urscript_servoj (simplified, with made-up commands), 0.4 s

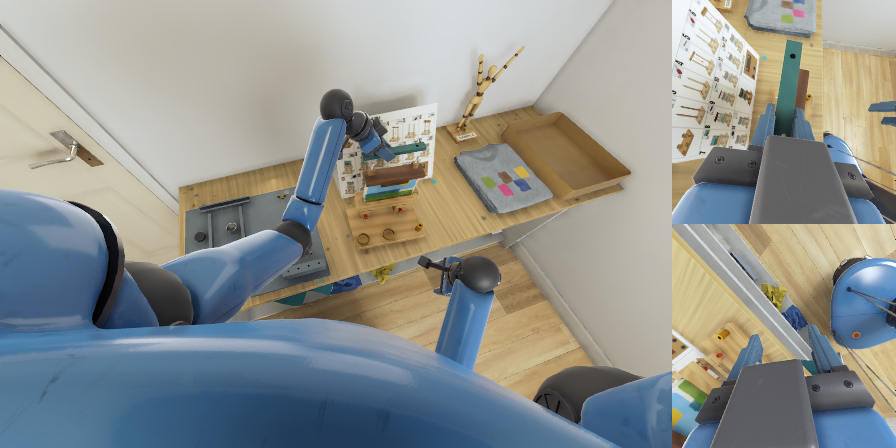R joints 6 -17 135 0 -103 85, 360 -245 888, 25 -2 -97, -97 2 -25, 66. L joints -11 34 96 33 -100 -39, 634 -20 1077, 28 -61 -74, -91 -42 0, 27. Torso joints 685. Base. Camera 94 13 1593, 47 10 -88, 21 -98 0
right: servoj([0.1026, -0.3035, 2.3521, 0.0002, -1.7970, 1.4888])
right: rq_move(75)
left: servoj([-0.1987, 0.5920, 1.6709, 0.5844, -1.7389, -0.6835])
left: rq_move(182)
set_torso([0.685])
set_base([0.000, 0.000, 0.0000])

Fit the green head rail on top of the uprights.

right: servoj([0.1044, -0.3036, 2.3518, 0.0016, -1.7967, 1.4874])
left: servoj([-0.2257, 0.5788, 1.6476, 0.5653, -1.7065, -0.6932])
left: rq_move(254)
set_base([0.000, 0.000, 0.0001])
